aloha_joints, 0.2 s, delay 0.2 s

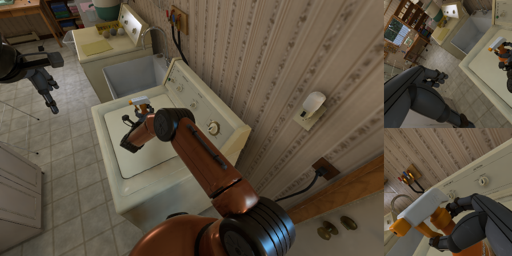R joints -5 82 9 70 41 -82 49, 705 -115 167, 100 0 -8, -1 -100 -7, 41, tips 12 10 104, 20 65 105, 5 64 105, -8 35 48. L joints -22 10 3 95 -39 53 36, 488 104 490, 0 0 -100, -100 0 0, 81, tips 13 10 103, 18 -89 104, 3 -89 105, -11 -90 102. Torso joints 329. Camera 48 -37 762, 55 -30 -78, -48 -88 0
[-0.388, 0.169, 0.046, 1.650, -0.687, 0.926, 0.625, 1.00, 0.013, 0.010, 0.103, 0.018, -0.089, 0.104, 0.003, -0.089, 0.105, -0.011, -0.090, 0.102, -0.083, 1.433, 0.166, 1.228, 0.723, -1.426, 0.854, 0.51, 0.012, 0.010, 0.104, 0.020, 0.065, 0.105, 0.005, 0.064, 0.105, -0.008, 0.035, 0.048, 0.329]

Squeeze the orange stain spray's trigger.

[-0.388, 0.170, 0.046, 1.649, -0.687, 0.927, 0.626, 1.00, 0.013, 0.010, 0.103, 0.018, -0.089, 0.104, 0.003, -0.089, 0.105, -0.011, -0.090, 0.102, -0.076, 1.429, 0.164, 1.235, 0.720, -1.421, 0.860, 0.33, 0.016, 0.037, 0.098, 0.019, 0.052, 0.103, 0.004, 0.052, 0.101, -0.008, 0.035, 0.048, 0.329]
